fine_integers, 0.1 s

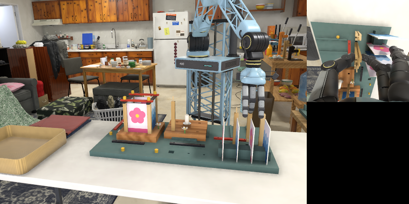R 575 589 201, 5 2 -100, 88 47 5, 11, tips 0 -18 175, 30 98 176, 0 16 177, -30 102 173. Base. Camera 1642 988 542, -71 -64 -27, -66 75 -3
57510,58909,20093,16023,26682,675,1090,0,-1772,17484,3034,9777,17558,0,1648,17729,-3034,10173,17339,0,0,0

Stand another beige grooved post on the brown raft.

57539,58839,20088,16027,26681,668,8,0,682,16314,3034,9549,17642,0,-2007,15625,-3034,9907,17509,6,0,0
